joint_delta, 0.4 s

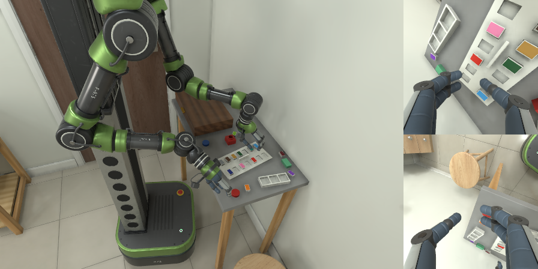R joints -2 -41 122 -66 -44 -83, 332 -308 914, 47 -17 -87, -50 76 -42, 34, tips 0 -26 145, 12 25 146, -12 25 146. L joints -32 13 80 -3 -103 -5, 519 -46 871, 41 -27 -87, -69 53 -49, 32, tips 0 25 145, 12 -24 146, -12 -24 147. Torso joints 738. Base. Camera 192 -831 1700, 7 73 -68, 100 -8 2

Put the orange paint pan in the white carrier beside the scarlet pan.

R500500500500500500501t500501500i500500500m500500500 L472513486305492227500t500500500i500500500m500500500 B500500500
